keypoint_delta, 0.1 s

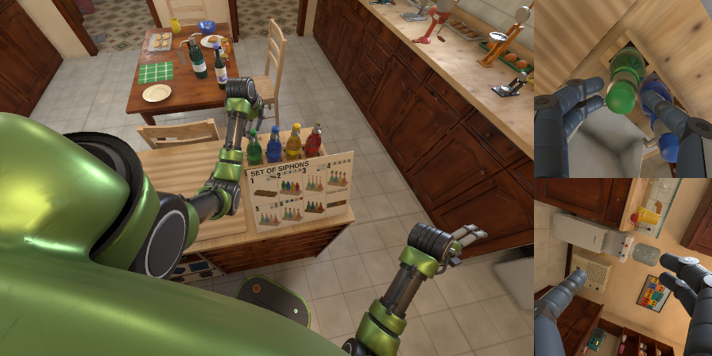R 606 636 163, 94 24 25, 12 -91 41, 80, tips 0 -49 145, 12 47 146, -12 48 146. L -60 634 628, -9 99 -5, 60 9 80, 42, tips 0 30 145, 12 -29 147, -12 -29 147. Base. Camera 885, 0 85 53, 100 0 0

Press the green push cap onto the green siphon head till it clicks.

R500500500500505499501497502t500499500i500500500m500501500 L499488500505499504500500497t500501500i500500500m500500500 B500500500
